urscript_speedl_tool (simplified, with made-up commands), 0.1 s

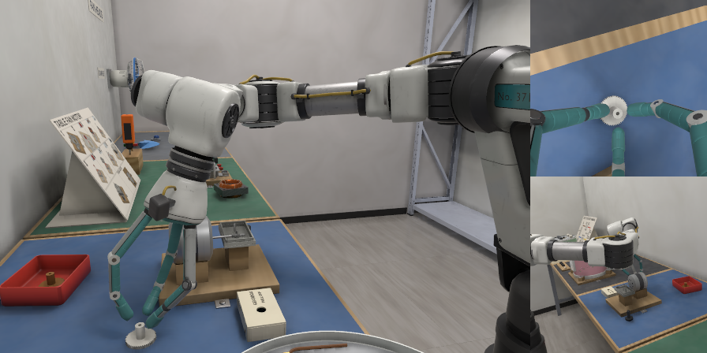R -169 315 472, -32 94 -14, -79 -17 59, 25, tips 0 -19 199, 16 9 199, -17 9 200. Camera 357, 0 24 97, 100 0 0

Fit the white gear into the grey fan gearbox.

speedl(in_tool([-0.013, -0.010, 0.056, 0.00, 0.00, 0.00]), a=5)
rq_move(220)
set_thumb([0.000, 0.000, 0.000])
set_index([0.000, 0.000, 0.000])
set_middle([0.000, 0.000, 0.000])
